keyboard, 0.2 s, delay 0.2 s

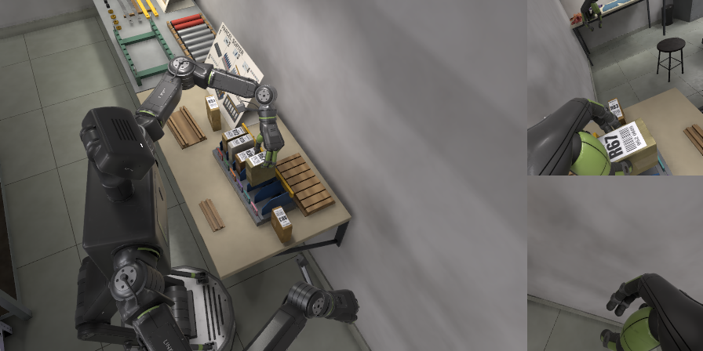R 208 1063 338, 2 100 1, 98 -2 21, 26, tips 15 26 125, 24 67 125, 6 67 125, -10 40 66, -22 39 59. L 8 1081 864, -27 95 -14, -49 -1 87, 41, tips 16 -18 125, 24 -74 125, 6 -74 125, -10 -43 56, -22 -42 51. Base. Camera 1326, 1 81 59, 100 -1 0

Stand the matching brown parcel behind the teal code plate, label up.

R> x1 L> d2 f29 s1 x15
